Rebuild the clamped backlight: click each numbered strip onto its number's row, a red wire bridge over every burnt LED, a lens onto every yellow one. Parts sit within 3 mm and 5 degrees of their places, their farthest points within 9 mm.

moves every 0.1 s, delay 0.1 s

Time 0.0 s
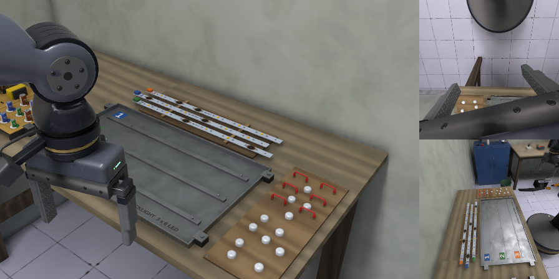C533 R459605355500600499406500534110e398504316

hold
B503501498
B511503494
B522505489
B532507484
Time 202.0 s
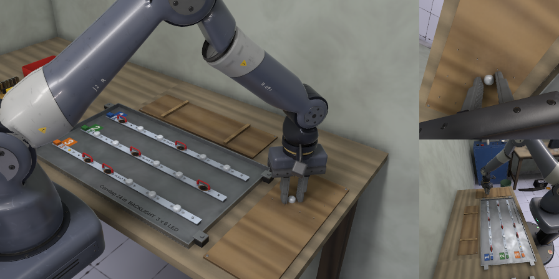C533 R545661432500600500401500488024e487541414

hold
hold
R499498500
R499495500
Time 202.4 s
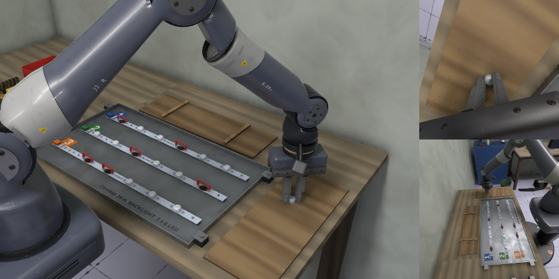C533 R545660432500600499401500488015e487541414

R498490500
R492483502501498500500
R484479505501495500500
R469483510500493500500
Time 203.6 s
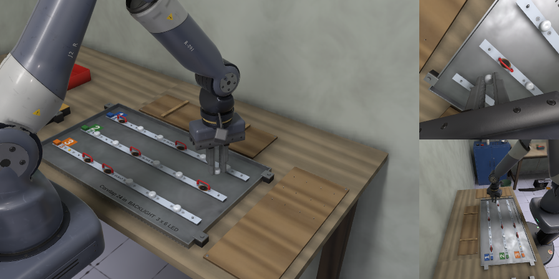C533 R502652448501600499407501463015e464522421

R449500518501492501500
R449500517500492501500
R450499517500492501500
R449499517500492501500
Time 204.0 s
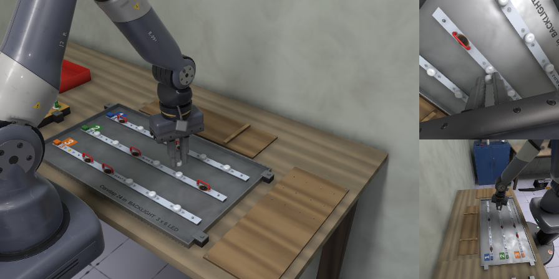C533 R479652456500600499413500451015e453518426

R450500517501492500500
R450500518501492500500
R450499518500492501500
R450499517500492501500
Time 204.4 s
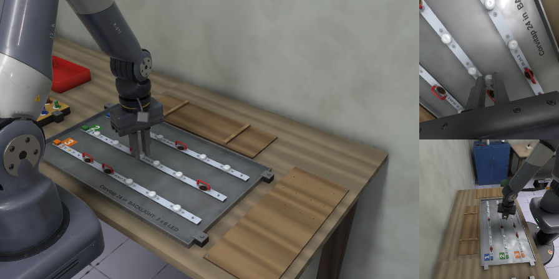C533 R460652463501600500418501442015e441516431

R450500517501492501500
R450500518501492501500
R450500518500492501500
R449500518500492501500
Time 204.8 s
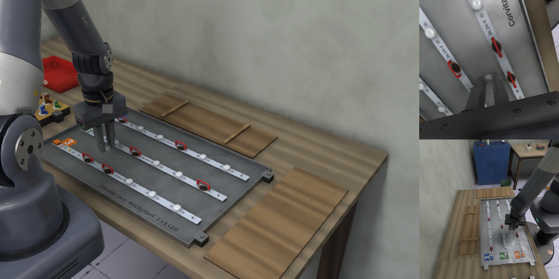C533 R435652472501600500427500432015e429516436

R451501517500492501500
R458505515500492501500
R467509513500493501500
R480511508500496501500
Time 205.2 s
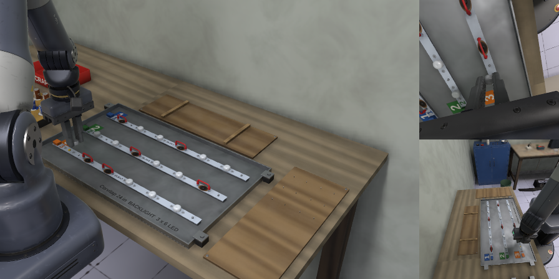C533 R416653479500600499436500423015e417518440

R492511503501497501500
R499507501
hold
hold
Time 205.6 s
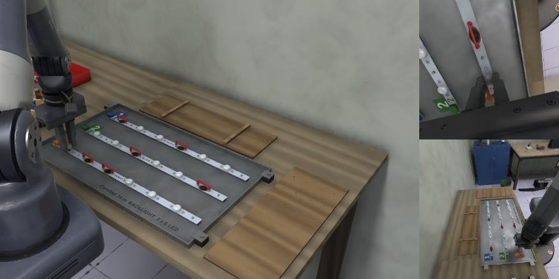C533 R412657480499600500439500421015e414521445

hold
R500499499
hold
R501501499
R501503499
R501504499
R500504499
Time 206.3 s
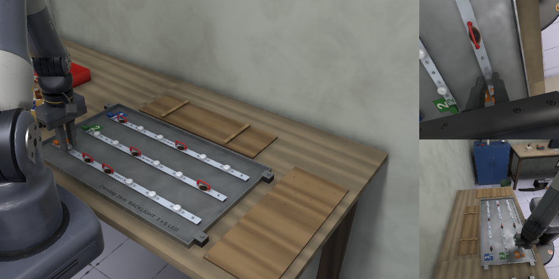C533 R412658480499600500439500421015e414521445

R500505499
R500505499
R500504499
R500504500
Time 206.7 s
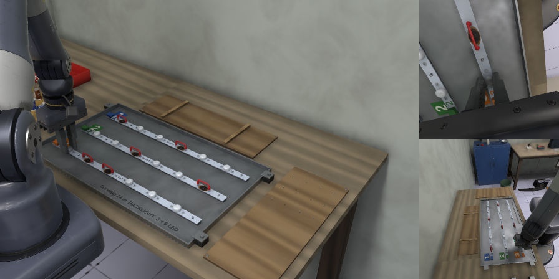C533 R412659480500600500439500421015e414522447

R500501500
R500498499
hold
hold
R500498499500500500510
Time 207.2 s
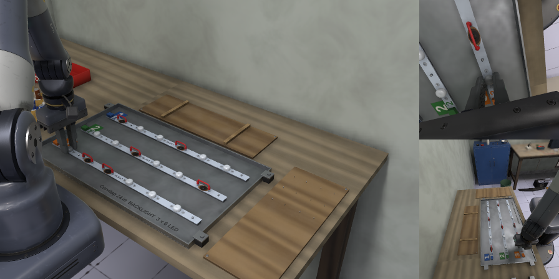C533 R412659480500600500439500421015e414522446

R500498499500500500508
hold
hold
R500499500
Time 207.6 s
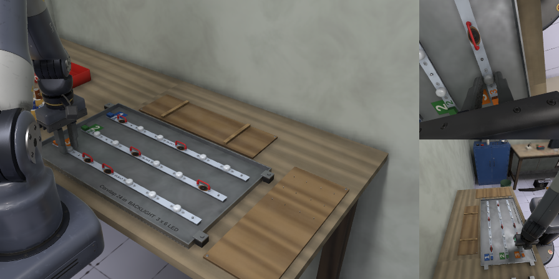C533 R412659480500600500439500421023e414522446

R500495500
R500490499
R501481498
R501473499500500500526
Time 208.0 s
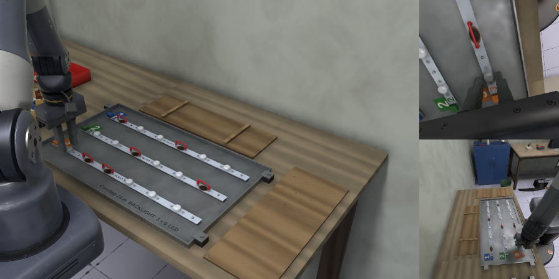C533 R412656480500600500439500421023e414521445

R501470499
R500470499
R500470499
R500469499
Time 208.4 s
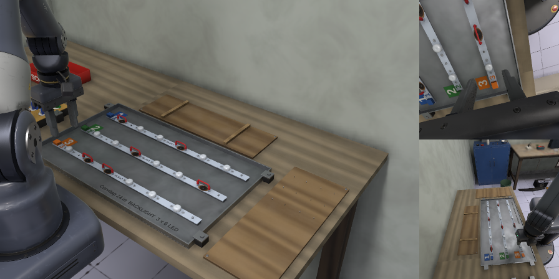C533 R412643480500600500439500421050e414514434

R500468499500500501500
R500467499
R501474499
R501483499
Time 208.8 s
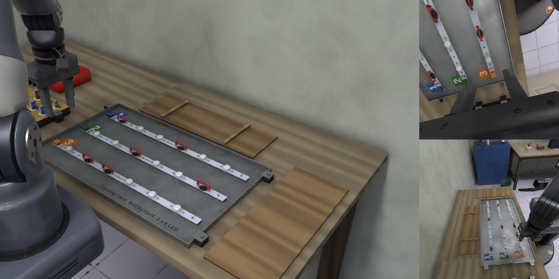C533 R412631480499600500439500421049e415509423

R501492500
hold
hold
hold
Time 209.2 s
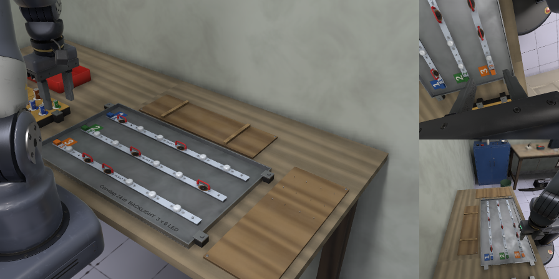C533 R412626481499600500439500421049e415508419

hold
hold
R501500498
hold
R501500499
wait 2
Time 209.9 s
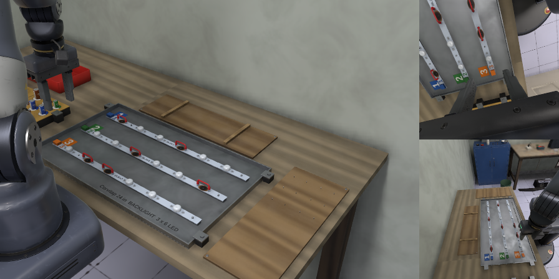C533 R412626480499600500439500421049e415508419

hold
hold
hold
hold
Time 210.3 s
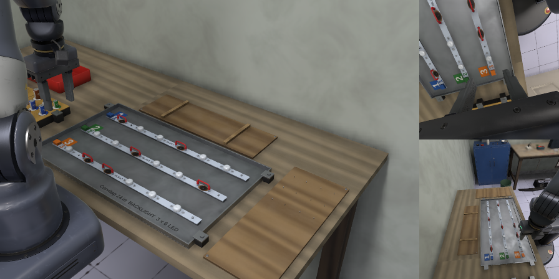C533 R412627480499600500439500421049e415508420

hold
hold
hold
hold
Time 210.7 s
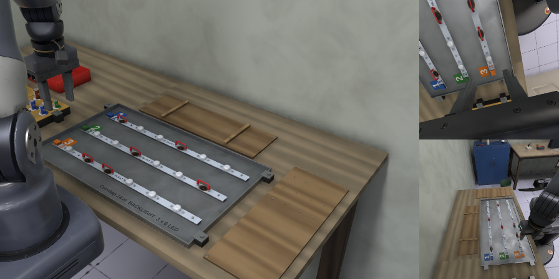C533 R412627480499600500439500421049e415508420

done
